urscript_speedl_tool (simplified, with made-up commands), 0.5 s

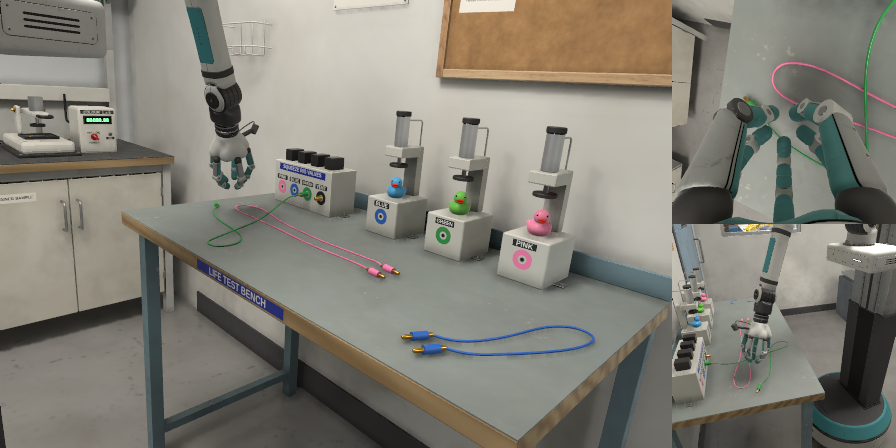R -266 265 1334, 2 91 42, 3 42 -91, 30, tips 0 -23 147, 22 -7 147, 14 18 146, -13 18 146, -22 -7 147. Base. Camera 358, 2 27 96, 100 -7 0

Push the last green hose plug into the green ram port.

speedl(in_tool([-0.076, 0.005, 0.051, 0.38, -0.26, -0.36]), a=5)
rq_move(206)
set_thumb([0.000, 0.000, 0.000])
set_index([0.000, 0.000, 0.000])
set_middle([0.000, 0.000, 0.000])
set_ring([0.000, 0.000, 0.000])
set_little([0.000, 0.000, 0.000])
set_base([0.000, 0.000, 0.000])
